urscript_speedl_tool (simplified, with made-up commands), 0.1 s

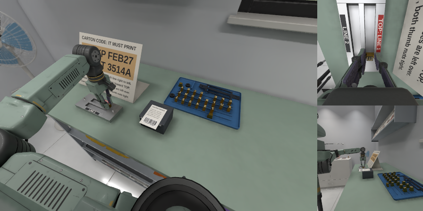R -257 452 447, 0 100 0, 44 0 90, 24. Base. Head 21 46. Camera 1320, 0 73 69, 100 0 0

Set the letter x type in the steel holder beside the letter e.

speedl(in_tool([0.000, -0.001, -0.021, 0.00, 0.00, 0.00]), a=5)
rq_move(205)
set_base([0.000, 0.000, 0.00])
set_head([0.00, 0.00])
